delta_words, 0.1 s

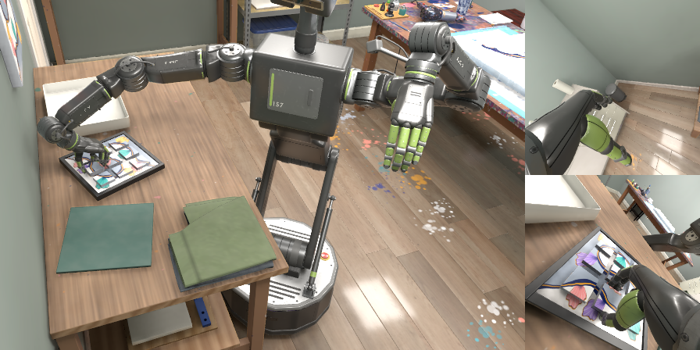R -508 1039 1231, 1 100 -3, 71 1 70, 48, tips 15 14 124, 24 78 125, 6 77 125, -10 42 58, -21 42 52. L 305 577 786, 0 100 0, 30 0 95, 96, tips 15 12 123, 21 -106 124, 4 -106 125, -13 -107 122, -28 -104 102. Base. Camera 1871, 4 65 76, 100 -6 0

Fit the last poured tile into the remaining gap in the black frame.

R down 3 near 2 tipaway 1 close 15t500509499i500497500m500498500r500500500l500500500 L right 0 B500500500
